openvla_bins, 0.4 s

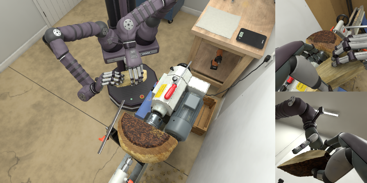R -82 -63 947, 100 -1 -6, -5 -56 -83, 26, tips 16 20 139, 23 63 141, 4 59 141, -13 55 136, -28 57 121. L -39 -84 944, -3 61 79, -30 -76 58, 102, tips 16 15 141, 21 -102 141, 4 -103 141, -12 -102 136, -28 -105 121. Camera 2053, -3 -48 -88

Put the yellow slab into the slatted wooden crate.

128 128 128 128 128 128 25 128 128 128 128 128 128 128 128 128 128 128 128 128 128 128 128 141 145 128 128 128 208 128 122 129 128 134 128 128 131 128 128 128 128 128 128 128
